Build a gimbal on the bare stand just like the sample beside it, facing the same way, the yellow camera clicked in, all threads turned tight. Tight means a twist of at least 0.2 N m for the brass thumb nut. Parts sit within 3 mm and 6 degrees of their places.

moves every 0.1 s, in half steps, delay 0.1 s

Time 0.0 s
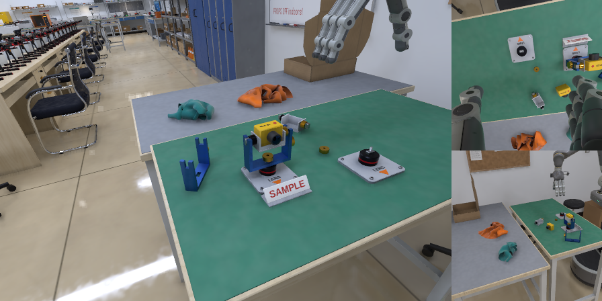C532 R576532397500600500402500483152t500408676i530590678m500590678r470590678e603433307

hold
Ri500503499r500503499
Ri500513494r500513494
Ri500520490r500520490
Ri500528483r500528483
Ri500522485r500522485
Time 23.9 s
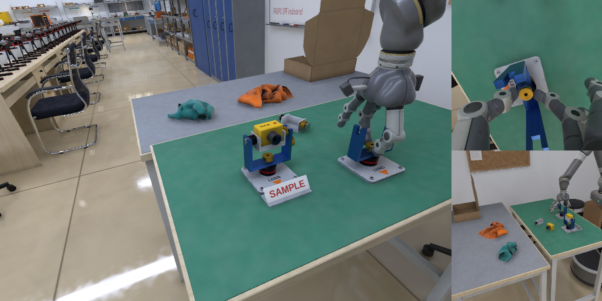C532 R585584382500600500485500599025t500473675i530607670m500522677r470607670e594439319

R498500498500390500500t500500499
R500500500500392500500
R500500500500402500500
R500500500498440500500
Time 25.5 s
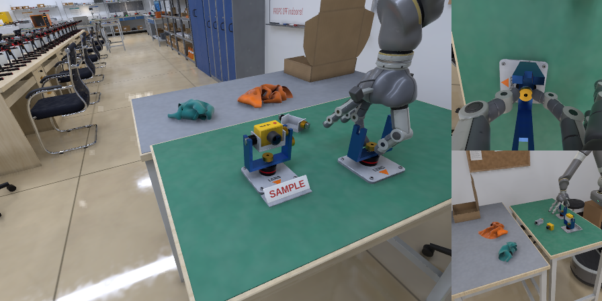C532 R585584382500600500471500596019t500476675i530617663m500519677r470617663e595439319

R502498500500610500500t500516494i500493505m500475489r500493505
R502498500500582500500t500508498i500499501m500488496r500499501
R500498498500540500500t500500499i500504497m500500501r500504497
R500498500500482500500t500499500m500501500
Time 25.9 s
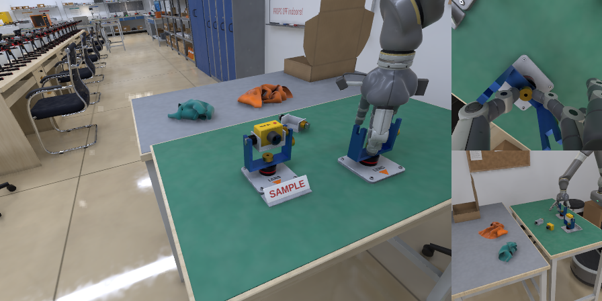C532 R585584382499600500546500589020t500475675i530610669m500519677r470610669e590440318

R500500500500426500500t500497500m500502500
R500500500500396500500m500502499
R498500500500390500500m500501499
R498500500500390500500
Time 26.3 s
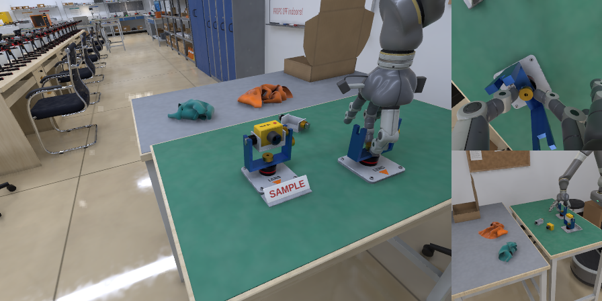C532 R585584382500600500505500600026t500473675i530614665m500522678r470614665e593439319

R500500500500390500500t500501500i500504497m500503500r500504497
R500500498500388500500t500501500i500506496r500506496
R500500498500388500500t500500501i500507494m500503501r500507494
R500500498500402500500t500504501i500507494m500497501r500507494
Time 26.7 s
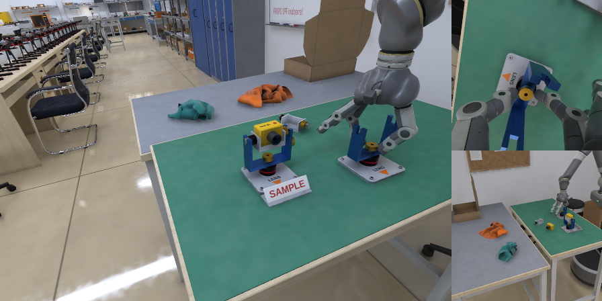C532 R585584381500600500427500569028t500473675i530618663m500524677r470618663e598439320

R500500500500444500500
R500500500500494500500t500501500i500505495m500498500r500505495
R500500500500552500500t500508497i500500499m500489496r500500499
R500500502500594500500t500511496i500494505m500485494r500494505
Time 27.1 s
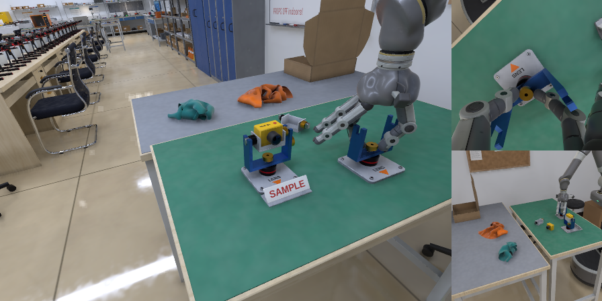C532 R585584381500600500405500531024t500474676i530624658m500522678r470624658e601439320

R500500502500610500500t500512496i500492506m500484494r500492506
R500500500500612500500t500514495i500492506m500481492r500492506
R500500500500612500500i500492506m500481492r500492506e471500493
R500498502500610500500t500515495i500492505m500480492r500492505
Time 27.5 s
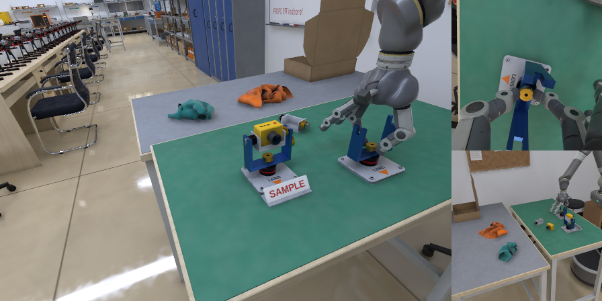C532 R585584381500600500445500584020t500476675i530617663m500520677r470617663e597439320

R500498502500610500500t500514495i500492505r500492505
R502498500502608500500t500512496i500494504m500483494r500494504
R502498500502574500500t500505499i500501500m500493498r500501500
R500498500500530500500t500499500i500505497m500501500r500505497
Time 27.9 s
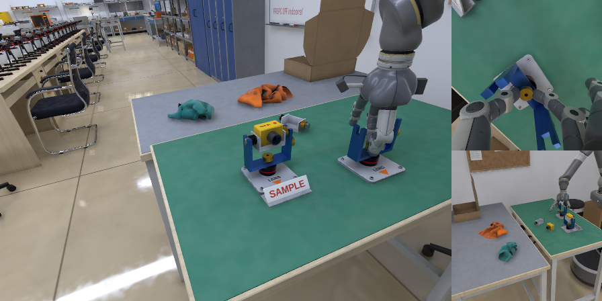C532 R585584381500600500537500593020t500476675i530607669m500520677r470607669e591439318

R500500502500472500500t500498500m500502500
R500500502500418500500t500497500m500503500
R500500500500394500500
R500500500500388500500
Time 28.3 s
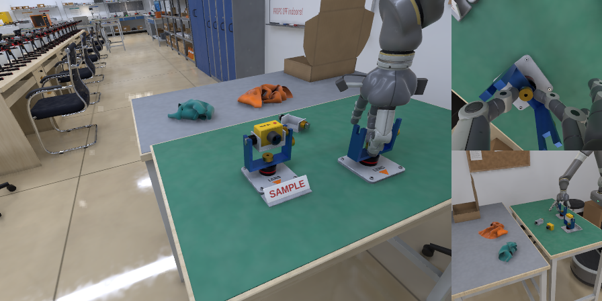C532 R585584382500600500522500598025t500473676i530612667m500522677r470612667e592439319

R500500498500388500500
R498500498500390500500
R500500498500390500500i500502499r500502499
R500500500500390500500t500499500i500507495m500502500r500507495
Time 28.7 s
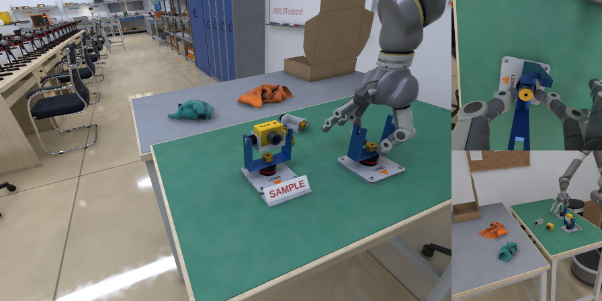C532 R584584381500600500440500580028t500472676i530612666m500524678r470612666e597439320

R500500500500410500500t500502500i500512491m500499500r500512491
R500500500500450500500t500510497i500506495m500486496r500506495
R500500498498504500500t500502500i500506495m500499500r500506495
R500500500498562500500t500510497i500499500m500487496r500499500
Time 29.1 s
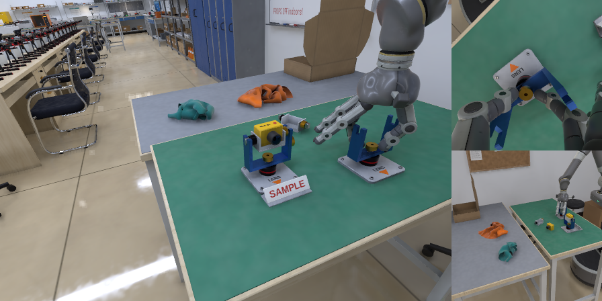C532 R584584381500600500404500528024t500474676i530623659m500521677r470623659e602439321

R500500500500600500500t500518493i500498501m500475489r500498501
R500500500500612500500t500522491i500493506m500469485r500493506
R500500500500612500500t500519492i500492506m500473487r500492506e469500494
R500500502500610500500t500520493i500492506m500473488r500492506
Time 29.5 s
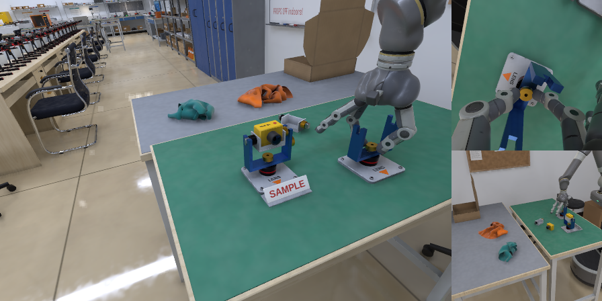C532 R585584381500600500440500580019t500476675i530619662m500519676r470619662e598439320

R500498500500610498500t500519493i500492506r500492506
R502498500500610500500i500498502m500474489r500498502
R502500500500602500500t500514495m500480492
R500498500500568500500t500505499m500493498
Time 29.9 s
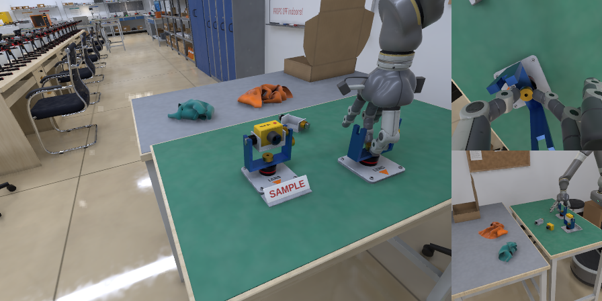C532 R585584381500600500521500598019t500477675i530608670m500520676r470608670e592439319

R500498502500520500500t500499500m500501500
R500500500500460500500t500498500i500499501m500502500r500499500
R500500500500410500500t500498500m500502500r500499501
R500500500500392500500i500499500r500498502
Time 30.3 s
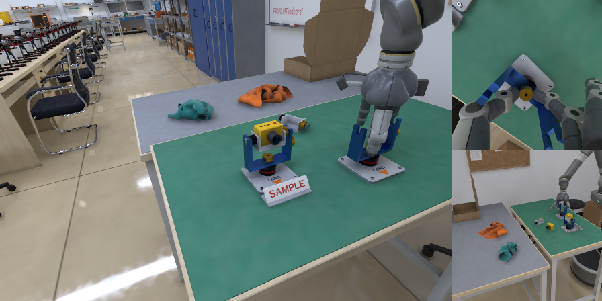C532 R585584381500600500537500593024t500474676i530609670m500522677r470608670e591439318

R500500500500388500500t500499499i500501499r500498502
R498500500500388500500i500501500r500501500
R498500500500390500500i500498502
R500500500500390500500i500498502
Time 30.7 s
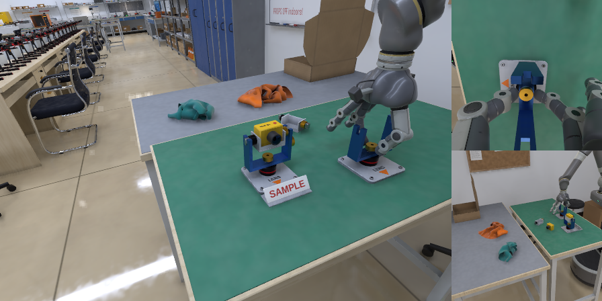C532 R584584381500600500455500589026t500473675i530609670m500523677r470606671e596439320

R500500498500390500500i500501500
R500500498500420500500
R500500500500464500500i500506495m500501500r500506496
Rt500500501i500508494m500502500r500508495
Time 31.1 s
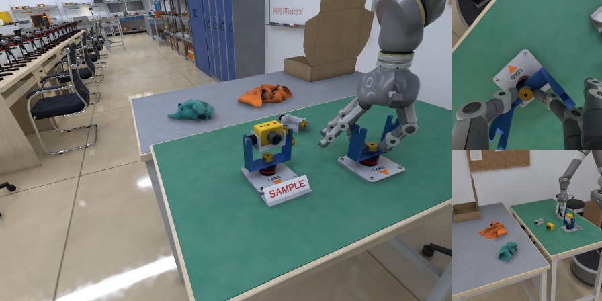C532 R584584381500600500406500533026t500473675i530607671m500523677r470608671e601439321

Ri500506496r500508494
Rt500499501i500506496m500501501r500508494
R500500500500500500500t500504500i500511491m500497501r500511491
R500500500500496500500i500509492
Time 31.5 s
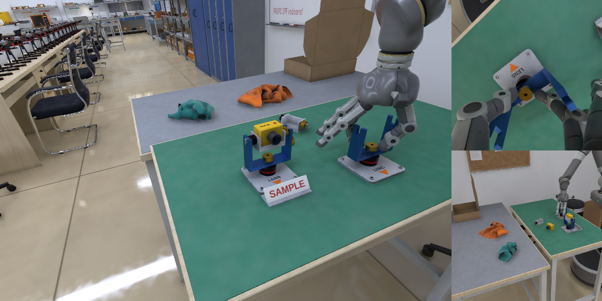C532 R584584381500600500405500530029t500472676i530616665m500524677r470616664e601439321

R502500500500524500500t500503499i500506495m500496499
R500500500500572500500t500511496i500497502m500485494r500499501
R498500500500602500500t500517493i500493506m500475488r500494505
R500500500500610500500t500518493i500493506m500474488r500491508
